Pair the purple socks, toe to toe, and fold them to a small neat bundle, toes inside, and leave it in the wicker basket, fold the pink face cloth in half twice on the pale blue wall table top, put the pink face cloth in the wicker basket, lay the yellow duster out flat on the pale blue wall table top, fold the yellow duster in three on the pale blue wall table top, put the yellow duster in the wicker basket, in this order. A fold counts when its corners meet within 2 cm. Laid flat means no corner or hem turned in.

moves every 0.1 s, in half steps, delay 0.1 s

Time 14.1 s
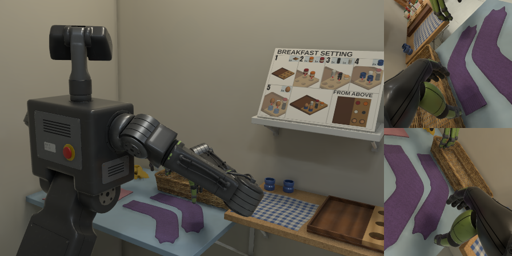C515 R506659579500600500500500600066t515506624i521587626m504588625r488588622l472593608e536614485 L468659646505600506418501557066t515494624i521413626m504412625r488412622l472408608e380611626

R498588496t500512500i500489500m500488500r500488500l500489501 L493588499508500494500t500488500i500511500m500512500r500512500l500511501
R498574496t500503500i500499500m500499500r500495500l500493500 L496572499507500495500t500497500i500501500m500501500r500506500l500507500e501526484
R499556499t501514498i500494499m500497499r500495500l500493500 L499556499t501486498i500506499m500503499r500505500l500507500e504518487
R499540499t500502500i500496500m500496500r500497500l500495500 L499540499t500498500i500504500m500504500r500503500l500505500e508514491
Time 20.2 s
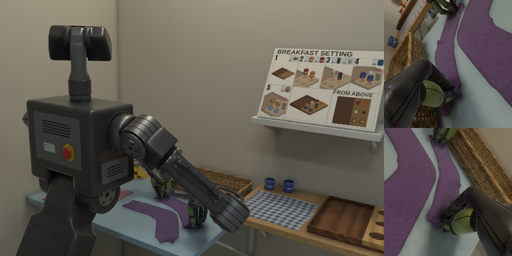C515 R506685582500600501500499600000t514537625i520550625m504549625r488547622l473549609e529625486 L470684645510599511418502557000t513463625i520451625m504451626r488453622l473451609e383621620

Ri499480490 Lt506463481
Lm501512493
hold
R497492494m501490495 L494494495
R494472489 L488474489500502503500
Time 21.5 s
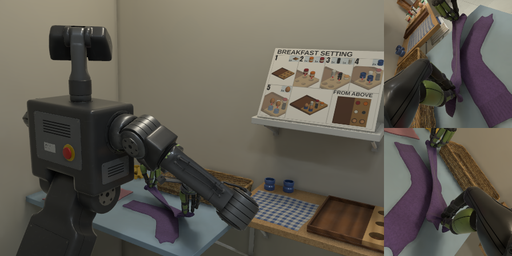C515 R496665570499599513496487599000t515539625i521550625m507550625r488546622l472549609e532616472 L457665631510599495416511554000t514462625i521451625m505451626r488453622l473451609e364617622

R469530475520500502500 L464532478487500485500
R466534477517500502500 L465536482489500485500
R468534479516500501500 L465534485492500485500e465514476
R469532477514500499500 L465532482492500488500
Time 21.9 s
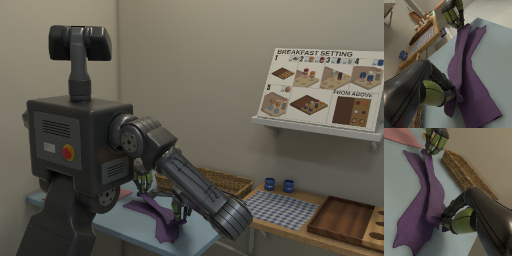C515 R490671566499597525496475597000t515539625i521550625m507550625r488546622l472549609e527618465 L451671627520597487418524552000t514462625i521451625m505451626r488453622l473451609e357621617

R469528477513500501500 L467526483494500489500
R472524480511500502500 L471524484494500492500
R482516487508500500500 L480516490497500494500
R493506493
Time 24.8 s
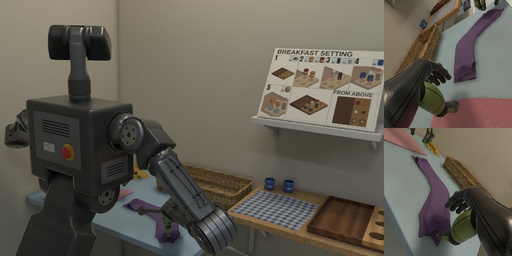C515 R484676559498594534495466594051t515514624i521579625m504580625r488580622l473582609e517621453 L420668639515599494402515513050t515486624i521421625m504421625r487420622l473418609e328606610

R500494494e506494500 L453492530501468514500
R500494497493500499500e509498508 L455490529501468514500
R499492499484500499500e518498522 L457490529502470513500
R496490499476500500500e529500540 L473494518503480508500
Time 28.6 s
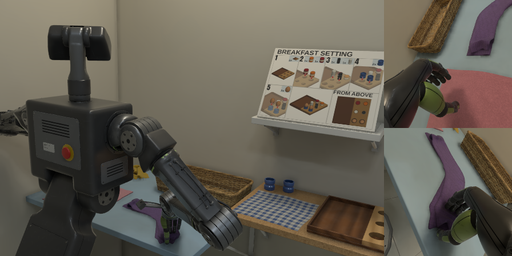C515 R482684558500600504495496600044t515516624i521575625m504575625r488576622l473576609e521626466 L406665650500600500402500479050t515486624i521421625m504421625r487420622l473418609e321595609

Rt500505500i500495500m500495500r500495500l500494500
Ri500495500m500495500r500495500l500495500
Rt500505500i500495500m500495500r500495500l500495500
Rt500505500i500495500m500495500r500495500l500495500
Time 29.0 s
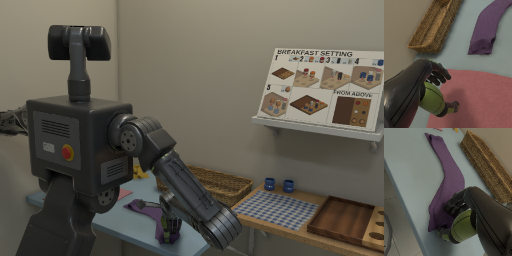C515 R482684558500600505496495600037t515519625i521571625m504571625r488570622l473570609e521626466 L406665650501600500402500479050t515486624i521421625m504421625r487420622l473418609e321595609

Rt500506500i500495500m500495500r500495500l500495500
Rt500506500i500494500m500495500r500495500l500495500
R501506496t500506500i500494500m500495500r500495500l500496500
Rt500506500i500494500m500495500r500495500l500496500
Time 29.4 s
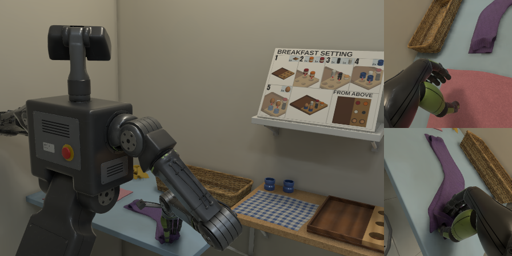C515 R482684558500600505495495600025t515524625i521564626m504564625r488563622l472563609e521626466 L406665650501600500402500479050t515486624i521421625m504421625r487420622l473418609e321595609

R501506496t500507499i500494499m500496500r500495500l500496500
Rt500507499i500494499m500496500r500495500l500496500
Rt500506500i500494500m500496501r500495500l500495500
Rm500496500r500495500l500495500
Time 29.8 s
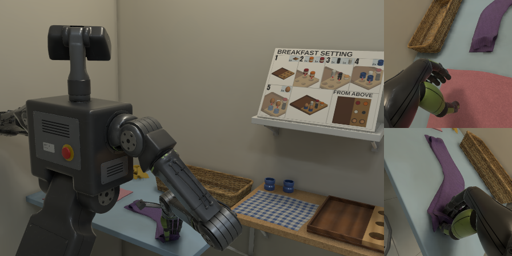C515 R482684558500600505495495600012t515531624i521557625m504558625r488557622l472558609e521626466 L406665650501600500402500479050t515486624i521421625m504421625r487420622l473418609e321595609

R501506496t500504500i500495500m500496500r500495500l500495500
Rt500506500i500493499m500495500r500495500l500495500
Rt500506499r500495500l501495500
Rt500507499i500494498m500495500r500495500
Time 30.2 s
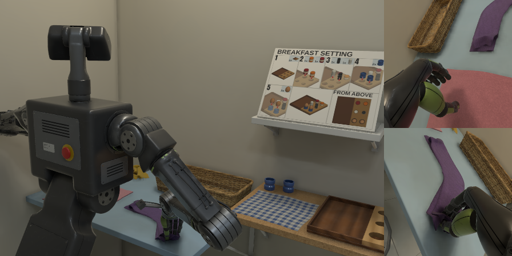C515 R482684558500600505495495600004t515535625i521553626m504554625r488552622l472553609e521626466 L406665650501600500402500479050t515486624i521421625m504421625r487420622l473418609e321595609

Rt500508499m500495500
Rt500504499i500498500m499500500l500499500
Rt501517494i499491497m500497498
Rt503530487i498484493m501493496
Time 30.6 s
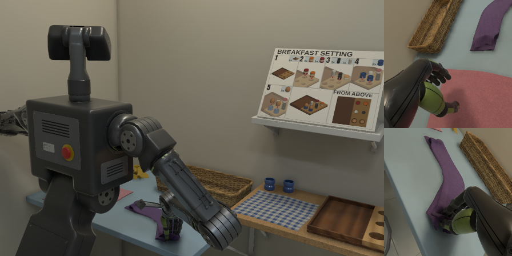C515 R482684558500600505495495600001t515536626i521552626m504552626r488547622l473549609e521626466 L406665650501600500402500479050t515486624i521421625m504421625r487420622l473418609e321595609

Rt505538481i498479490m501490495
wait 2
Rt505537481
R503504497
R499486504497498500500
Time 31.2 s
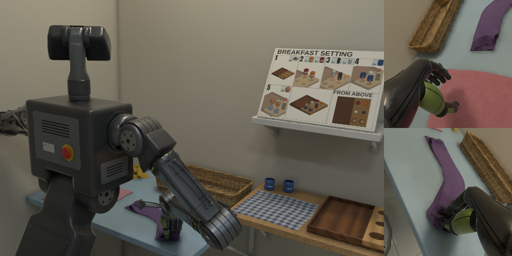C515 R482684558500600505495495600000t515538625i521551626m504551625r488547622l472549609e521626466 L406665650501600500402500479050t515486624i521421625m504421625r487420622l473418609e321595609

R495466512497494500500
R488448522497490497500
R484442529496486496500
R478440539494482497500
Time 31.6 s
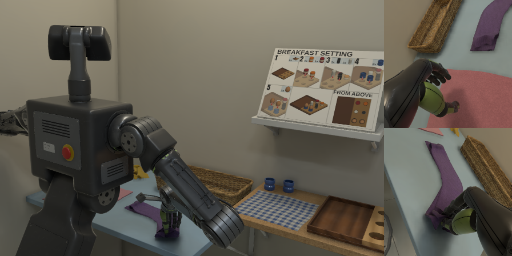C515 R480676562501600503490498599000t515538625i521552626m504551625r488547622l472549609e524627473 L406665650500600500402500479050t515486624i521421625m504421625r487420622l473418609e321595609

R474440549493476496500
R470446559491472495500
R465454568488470495500
R462464571488468495500
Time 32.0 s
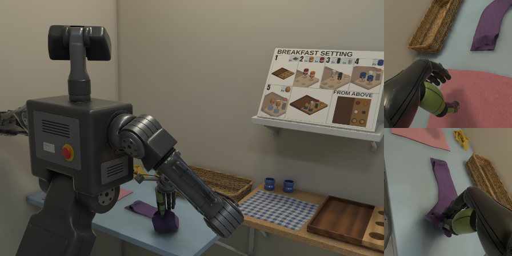C515 R476666572504600498474503597000t515538625i521552626m504551625r488547622l472549609e525630490 L406665650500600500402500479050t515486624i521421625m504421625r487420622l473418609e321595609

R461472573490466496500
R461484573491468495500
R461496573490468493500
R462508571490468493500
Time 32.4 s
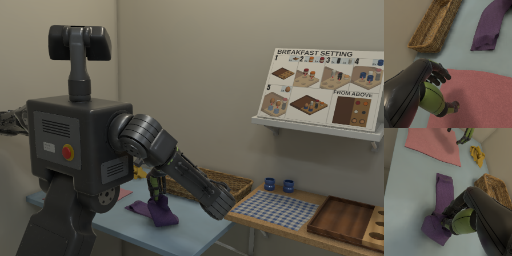C515 R467660591510599490449514585000t515538625i521552626m504550625r488547622l472549609e520628522 L406665650500600500402500479050t515486624i521421625m504421625r487420622l473418609e321594609

R464518570491468495500
R465530565493470496500
R469538558493474496500
R477540544494480497500
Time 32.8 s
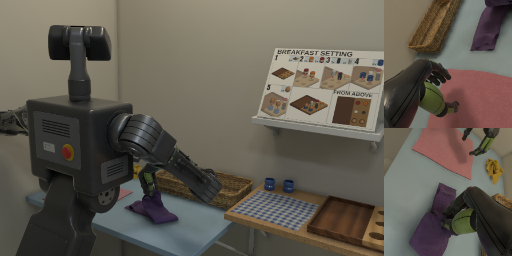C515 R459666606517597485431523569000t515538625i521552626m504550624r488547622l472549609e510625540 L406665650500600500402500479050t515486624i521421625m504421625r487420622l473418609e321594609

R482538532497486497500
R487536523499490499500
R489536517499490499500
R492534515499492499500
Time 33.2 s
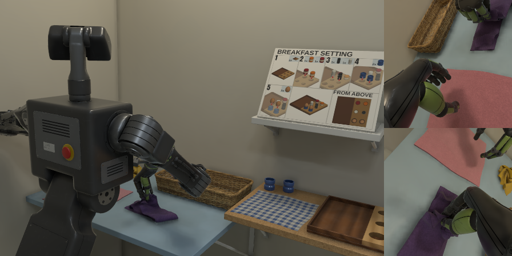C515 R456673613520596483425526561000t515538625i521552626m504550624r488547622l472549609e505625545 L406665650500600500402500479050t515486624i521421625m504421625r487420622l473418609e321594608

R492528512500494500500
R495516506500496500500
hold
hold
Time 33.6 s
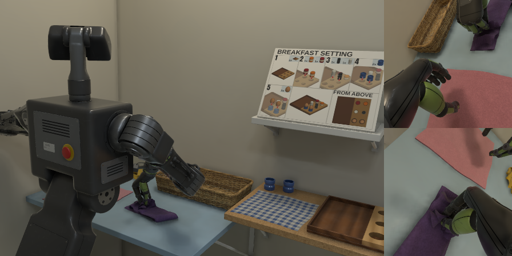C515 R454680616522596483422528557000t515538625i521552626m504550624r488547622l472549609e500625547 L406665650500600500402500479050t515486624i521421625m504421625r487420622l473418609e321594608

hold
hold
hold
R499496499t504532484i499481492m501494497r499502500l499502501
R497494500t502512494i500498498m500508500r499511501l497510502
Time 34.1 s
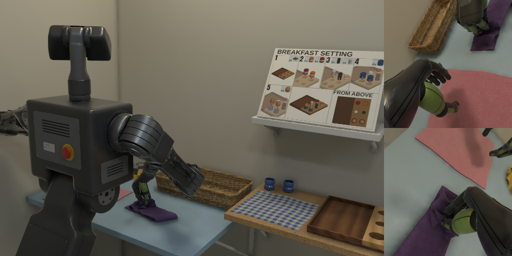C515 R454680616522596483422528557000t515539625i521552626m504550624r488547622l472549609e500625547 L406665650500600500402500479050t515486624i521421625m504421625r487420622l473418609e321594608

R496492502t500485500i501521501m500522501r498529502l498527502
R493488502t500472500i501528499m500525501r500529501l500529500
R493472502t499469501i500526498r501519499
R499454499t500483500i500513498m500513500r502508498
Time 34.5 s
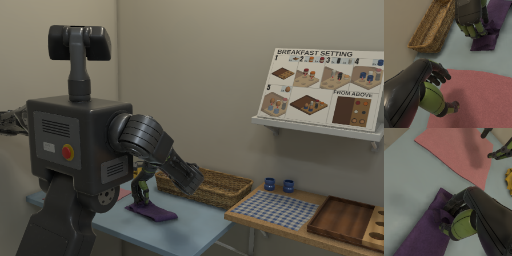C515 R453678617522596483422528557037t515522625i521574626m504573626r486575624l470576611e500625548 L406665650500600500402500479050t515486624i521421625m504421625r487420622l473418609e321594608

R515448487504500504500t500495500r501506498l502506498
R538456473509500511500
R566480455514500518500l501503499
R585502442517500523500
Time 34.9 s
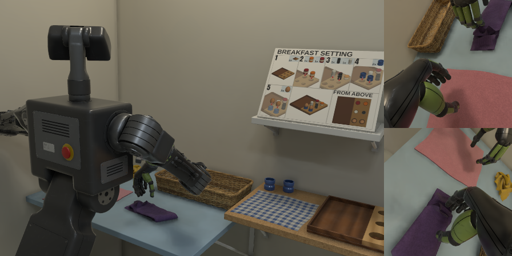C515 R458668614516598488421520558055t515511624i521582625m504582625r488582621l472584609e506624545 L406665650501600500402500479050t515486624i521421625m504421625r487420622l473418609e321594609

R595512438518500525500
R593514439518500525500
R576522450515500522500
R555532464511500515500
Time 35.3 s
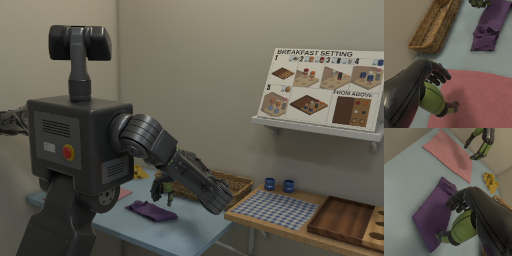C515 R477671601498600502419498559055t515511625i521582625m504582625r488583621l472585609e521628520 L406665650501600500402500479050t515486624i521421625m504421625r487420622l473418609e321594608

R529536480505500507500
R510536492
R503522497
R501506499
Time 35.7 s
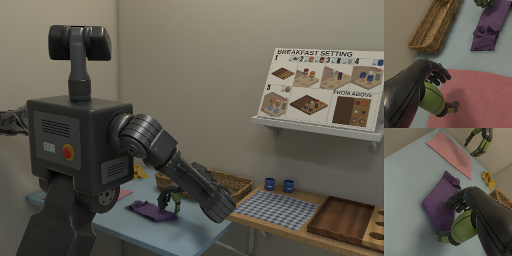C515 R482679597493600505420492559055t515511625i521582625m504582625r488583621l472585609e523630510 L406665650500600500402500479050t515486624i521421625m504421625r487420622l473418609e321594608

hold
hold
R500500497
R500508497
R500516497
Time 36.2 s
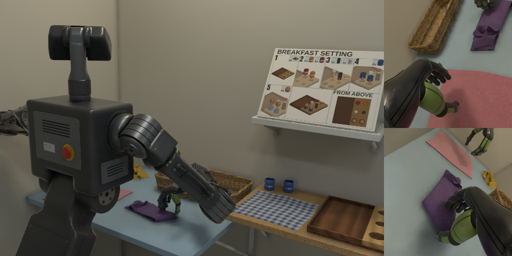C515 R482680597494600505420492559055t515511625i521582625m504582625r488583621l472585609e522631510 L406665650500600500402500479050t515486624i521421625m504421625r487420622l473418609e321594609

R500518497501502501500
R500514497
R501508499
R500506500
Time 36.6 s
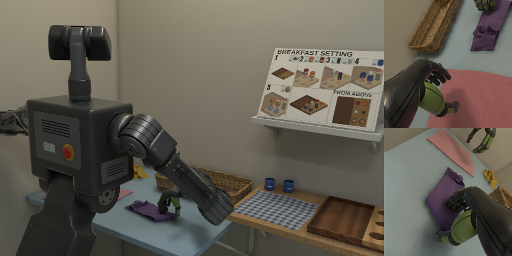C515 R482683597493600506420491560055t515511625i521582625m504582625r488583621l472585609e521632510 L406665650500600500402500479050t515486624i521421625m504421625r487420622l473418609e321594608

R499506499
R500506497
R500506497i500500501
hold
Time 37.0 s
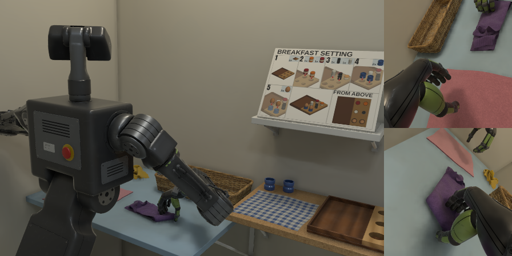C515 R481684597493600506420491560056t515511624i521582625m504582625r488583621l472585609e521632510 L406665650500600500402500479050t515486624i521421625m504421625r487420622l473418609e321594609

Rt500501500
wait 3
Rt500502500i500501500m500501500
hold
Rt500505500i500495500m500495500r500495500l500494500
R501506496m500495500
Rr500495500l500494500
Rt500505500i500494500m500495500r500495500l500494500
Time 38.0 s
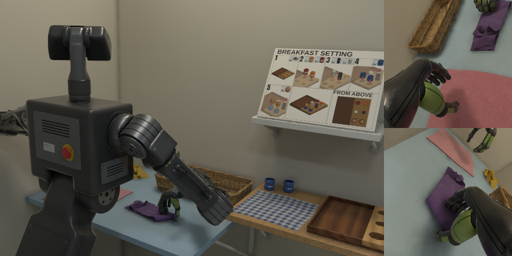C515 R481684598493600506420491559051t515513624i521579626m504579625r488579621l472580609e521632510 L406665650501600500402500479050t515486624i521421625m504421625r487420622l473418609e321595609

Ri500494500m500495500l500494500
Rt500505500i500494499r500495500l500494500
Rt500505500i500493499m500495500r500496500l500494500
Rt500505500r500496500l500495500
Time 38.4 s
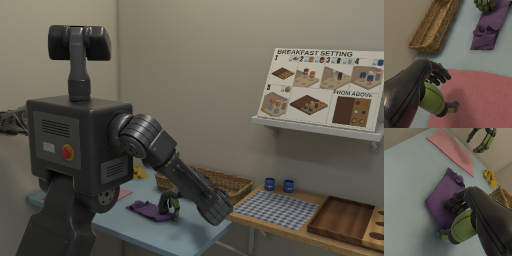C515 R481684598493600506420490559043t515517624i521574626m504574625r488574621l472573609e521632510 L406665650500600500402500479050t515486624i521421625m504421625r487420622l473418609e321595609

Rt500505500m500496500r500496500l500495500
Rt500505500i500496500m500496500r500496500l500495500
R504508496t500505500i500496500m500496500r500496500l500495500
Rt500505500i500496500m500496500r500496500l500495500
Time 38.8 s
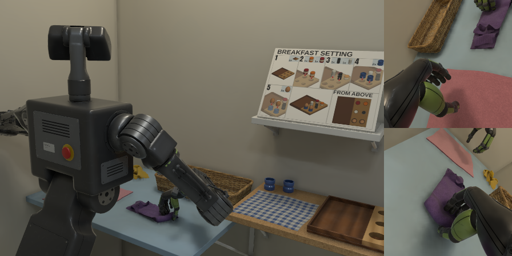C515 R481684598492600506420490559032t515522625i521569625m504569625r488568621l472565609e521632510 L406665650500600500402500479050t515486624i521421625m504421625r487420622l473418609e321595609

Rt500506500i500495500m500496501r500496500l500495500
Rt500506500i500495500m500496501r500496500l500495500
Rt500506500i500495500m500495500r500496500l501495500
R504508493t500506500i500494500m500494500r500496500l501495500
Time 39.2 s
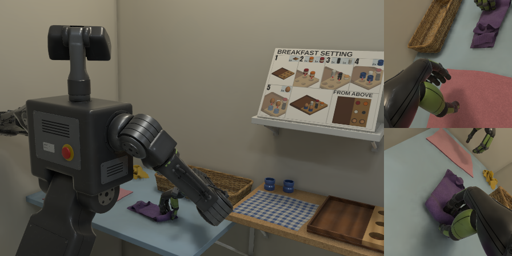C515 R481684598492599507420490559024t515527625i521567626m504567626r488564621l472560609e521632510 L406665650500600500402500479050t515486624i521421625m504421625r487420622l473418609e321595609

R504508493t500506500i500493500r500496500l500495500
Rt500507500i500493500m500494500r500496500l500495500
R504508493t500508499i500492499m500494499r500496500l500495500
Rt500508499i500497499m500494500r500496500l500495500
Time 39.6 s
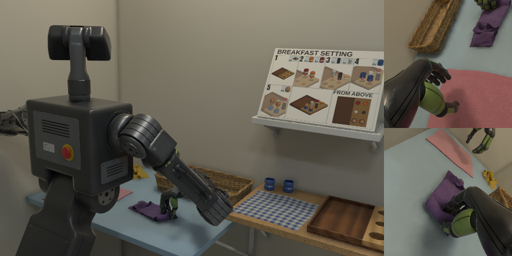C515 R481684598492599507420490559015t515532625i521563627m504562626r488559621l472554609e521632510 L406665650500600500402500479050t515486624i521421625m504421625r487420622l473418609e321595609

Rt500509499m500494500r500496500
R504508493t501504499m500497500r500496500
Rt502516495i500488497m500495498r500496500l501504500
Rt504529488i499481494m500491496
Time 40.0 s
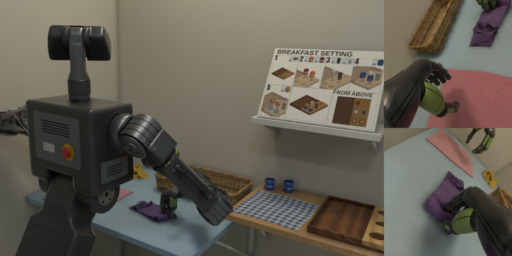C515 R481684598492599507420490559009t514536626i521562626m504559627r488554621l472549609e521632510 L406665650501600500402500479050t515486624i521421625m504421625r487420622l473418609e321595609

Rt505537481i499476491m501489495
hold
hold
Rr500498500
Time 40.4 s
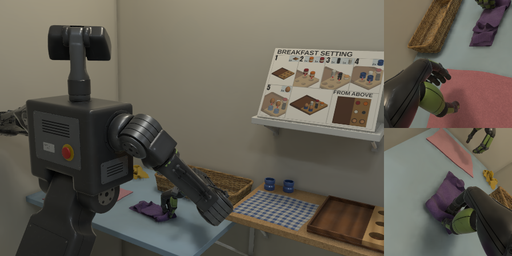C515 R481684598492600506420490559003t513539624i516558626m504557625r488552622l473553609e521632510 L406665650501600500402500479050t515486624i521421625m504421625r487420622l473418609e321595609

Rm500490495l500499500
hold
R500494497t506535481m500489495
R494474503497500497500r500498499
R484454512496502496500
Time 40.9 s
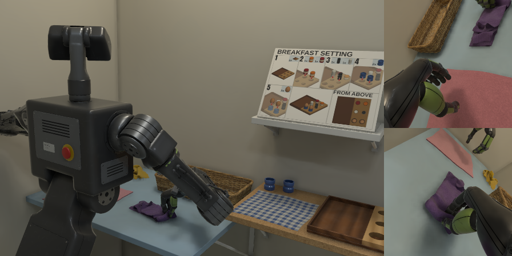C515 R481683598493600506420491559003t513540624i516558626m504557625r487552622l473552609e521632510 L406665650500600500402500479050t515486624i521421625m504421625r487420622l473418609e321595609

R470440518496502496500
R459438527495502493500
R444442538492502490500i503478491
R433456547490502488500
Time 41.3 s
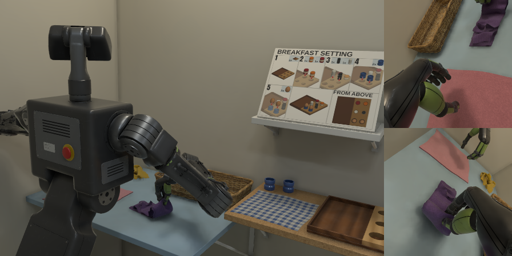C515 R472669605498600501421498561003t514539624i519558626m504557625r487552622l473552609e520629522 L406665650500600500402500479050t515486624i521421625m504421625r487420622l473418609e321594608

R425476556490502488500t506536481
R426498554490502488500r501497499l500499500
R437520545492502488500i492482492
R452532532495502490500
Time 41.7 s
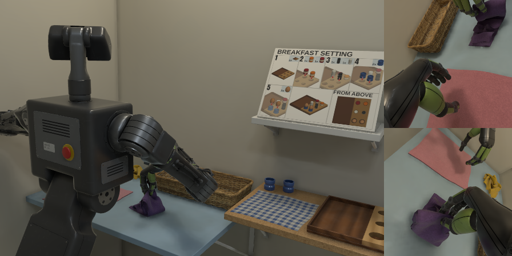C515 R458668616507600493422510562002t516538625i528554625m504557625r487551622l473552609e511626538 L406666650500600500402500479050t515486624i521421625m504421625r487420622l473418609e321594608

R467536521497502494500
R479534514t505537481m501488495
R486532509500500497500
R490522505r500499500
